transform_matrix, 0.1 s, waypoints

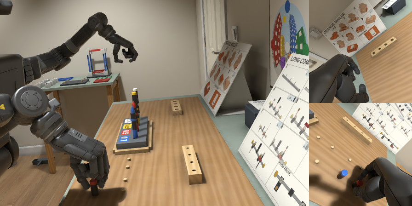R 412 -356 41, 0 0 -100, 100 0 0, 8, tips 15 31 125, 15 64 126, 6 43 74, -10 40 66, -21 39 60. L 443 417 215, 0 0 -100, -100 0 0, 15, tips 17 -26 107, 17 -68 108, 6 -43 74, -9 -40 66, -21 -39 59. Base. Camera 581 -996 371, -2 97 -24, 100 0 -10
right matrix: -0.001 1.000 0.003 0.412 1.000 0.001 0.000 -0.356 0.000 0.003 -1.000 0.041; gripper: 0.008; thumb: 0.015 0.031 0.125; index: 0.015 0.064 0.126; middle: 0.006 0.043 0.074; ring: -0.010 0.040 0.066; little: -0.021 0.039 0.060
left matrix: -0.003 -1.000 0.003 0.443 -1.000 0.003 -0.001 0.417 0.001 -0.003 -1.000 0.215; gripper: 0.015; thumb: 0.017 -0.026 0.107; index: 0.017 -0.068 0.108; middle: 0.006 -0.043 0.074; ring: -0.009 -0.040 0.066; little: -0.021 -0.039 0.059
base: 0.000 0.000 0.000

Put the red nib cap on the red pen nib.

right matrix: 0.004 1.000 0.011 0.412 1.000 -0.004 0.004 -0.356 0.004 0.011 -1.000 0.042; gripper: 0.000; thumb: 0.015 0.037 0.125; index: 0.016 0.056 0.126; little: -0.021 0.039 0.059
left matrix: -0.003 -1.000 0.003 0.443 -1.000 0.003 -0.002 0.418 0.002 -0.003 -1.000 0.215
base: 0.000 -0.001 -0.001
